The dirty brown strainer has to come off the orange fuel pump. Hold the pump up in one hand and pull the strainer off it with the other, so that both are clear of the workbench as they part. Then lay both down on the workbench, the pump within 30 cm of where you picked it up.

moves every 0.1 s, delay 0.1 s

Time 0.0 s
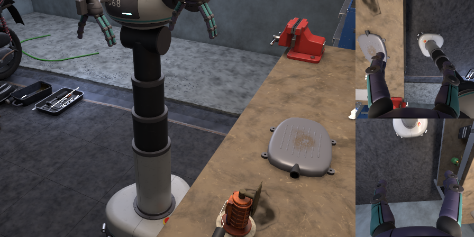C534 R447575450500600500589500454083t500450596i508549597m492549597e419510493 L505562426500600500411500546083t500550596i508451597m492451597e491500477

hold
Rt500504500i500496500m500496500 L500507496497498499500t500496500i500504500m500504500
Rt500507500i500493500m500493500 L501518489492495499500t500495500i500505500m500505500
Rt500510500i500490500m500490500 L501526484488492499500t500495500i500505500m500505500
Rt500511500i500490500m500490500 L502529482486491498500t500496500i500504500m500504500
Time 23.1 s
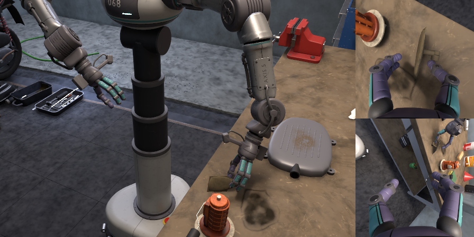C534 R461603420563574477550438440049t500469596i508530597m492530597e407550475 L528635388458581460488539591047t500528596i508473597m492468597e533553433

hold
Lt500501500m500502500
hold
Lm500502500
Lm500502500
hold
Lm500501500
hold
L501499501
L503494503
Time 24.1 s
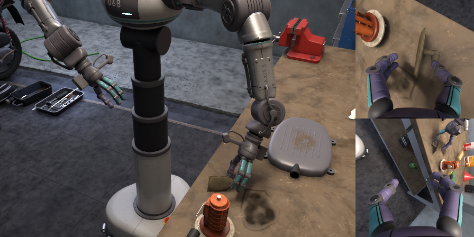C534 R461603420563574477550438440049t500469596i508530597m492530597e407550475 L528635388458581460488539591050t500531596i508470597m492470597e533553433

L506487506
L508479509e510477508
L509473510e509473509
L509471509e504473508
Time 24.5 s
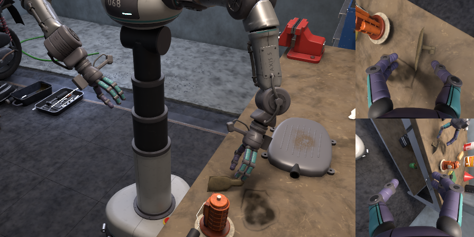C534 R461603420563574477550438440049t500469596i508530597m492530597e407550475 L531626392458581459488539591050t500531596i508470597m492470597e537544436

L508471507e501474508
L506474505e499478507
L505479504
L502487503
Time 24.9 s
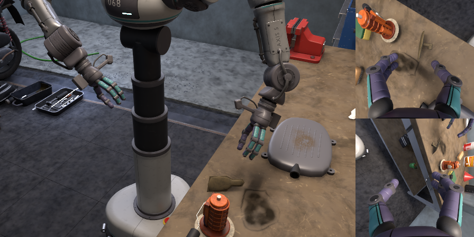C534 R461603420563574477550438440049t500469596i508530597m492530597e407550475 L534615394458581459488539591050t500531596i508470597m492470597e537534439

hold
hold
hold
L500500500
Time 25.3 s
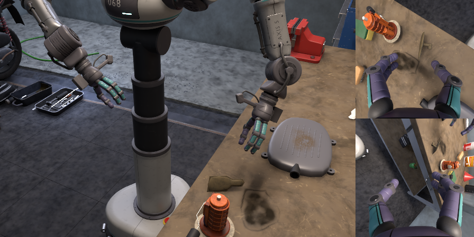C534 R461603420563574477550438440049t500469596i508530597m492530597e407550475 L534614394458581460488539591050t500531596i508470597m492470597e536533439

hold
hold
hold
hold
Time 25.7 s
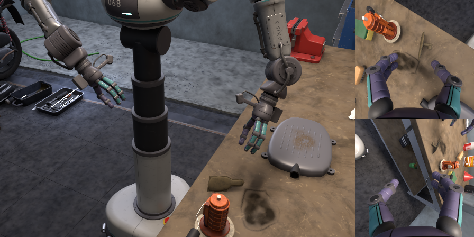C534 R461603420563574477550438440049t500469596i508530597m492530597e407550475 L534614394458581460488539591050t500531596i508470597m492470597e536533439

hold
hold
hold
hold
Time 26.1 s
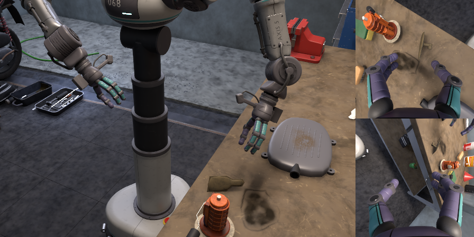C534 R461603420563574477550438440049t500469596i508530597m492530597e407550475 L534614394458581460488539591050t500531596i508470597m492470597e536533439

done
